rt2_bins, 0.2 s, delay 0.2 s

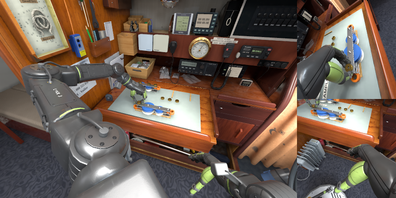R 281 141 64, -42 30 -86, 73 67 -12, 96, tips 15 -12 123, 21 106 124, 4 106 125, -13 107 122, -28 104 102. L 293 580 70, 0 0 -100, -89 45 0, 17, tips 15 -31 124, 23 -64 125, 6 -62 124, -10 -42 56, -22 -42 50. Base. Head 59 38. Camera 63 78 527, 40 67 -62, 86 -51 0

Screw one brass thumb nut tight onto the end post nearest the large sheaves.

0 128 128 128 128 128 128 0 128 128 128 128 128 128 128 128 128 128 128 128 128 128 128 129 128 128 128 128 92 250 128 128 128 128 128 128 128 128 128 128 128 128 128 128 128 128 128 128 128 128
